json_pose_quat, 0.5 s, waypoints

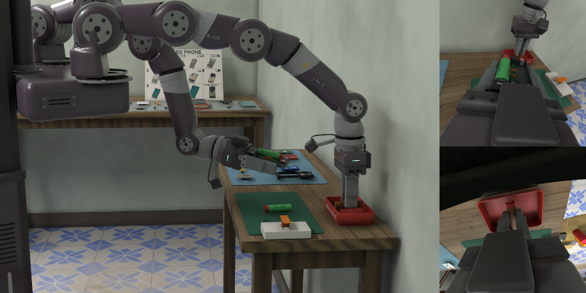R 556 -451 39, 4 -3 -100, -47 -88 1, 17. L 461 -287 101, 63 -75 -19, -76 -65 1, 61. Base. Camera -394 -1396 467, 52 83 -22, 85 -53 0
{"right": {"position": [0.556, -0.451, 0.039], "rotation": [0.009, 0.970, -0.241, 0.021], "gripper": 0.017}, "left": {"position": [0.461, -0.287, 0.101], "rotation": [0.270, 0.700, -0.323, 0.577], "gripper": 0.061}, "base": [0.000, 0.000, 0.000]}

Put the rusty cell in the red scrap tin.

{"right": {"position": [0.556, -0.452, 0.023], "rotation": [0.009, 0.970, -0.241, 0.026], "gripper": 0.032}, "left": {"position": [0.460, -0.287, 0.101], "gripper": 0.051}}
